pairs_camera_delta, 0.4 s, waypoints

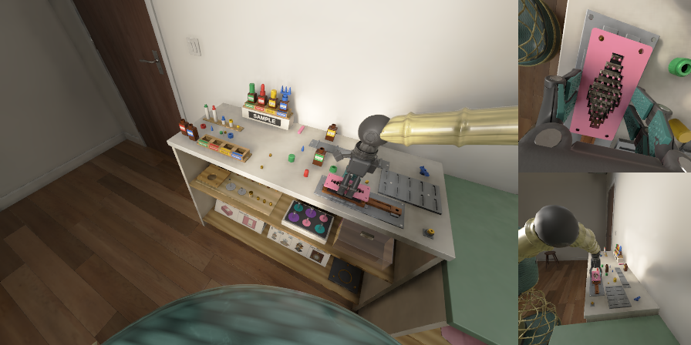R 321 44 712, -1 69 72, 48 -63 61, 72. Base. Head 10 45. Camera 592, 0 -70 -71

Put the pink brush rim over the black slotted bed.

position x=+0 y=+7 z=+8 rotation rx=+0.1 ry=+0.0 rz=+0.0 grip=-10 | base forward=+0 left=+0 turn_left=+0.0
